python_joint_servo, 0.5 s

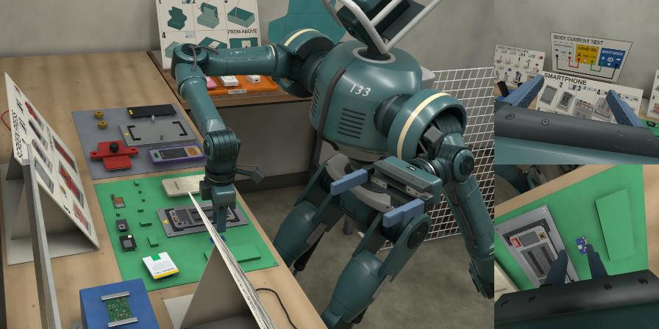R joints 92 17 -104 96 -86 77 -83, 420 -17 43, -5 1 -100, 34 94 -1, 33. L joints 6 50 37 140 -129 70 13, 432 384 356, 99 -3 -11, -4 -99 -13, 110. Torso joints 341. Base. Camera 1058 868 862, -53 -67 -51, -82 57 10
right.servo_j([1.610, 0.300, -1.812, 1.669, -1.497, 1.337, -1.448])
right.gripper.move(0.033)
left.servo_j([0.101, 0.878, 0.652, 2.444, -2.246, 1.217, 0.225])
left.gripper.move(0.110)
torso.move(0.341)
base.move(0.000, 0.000, 0.000)

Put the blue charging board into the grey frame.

right.servo_j([1.605, 0.255, -1.829, 1.647, -1.554, 1.323, -1.520])
left.servo_j([0.101, 0.877, 0.652, 2.443, -2.245, 1.217, 0.224])
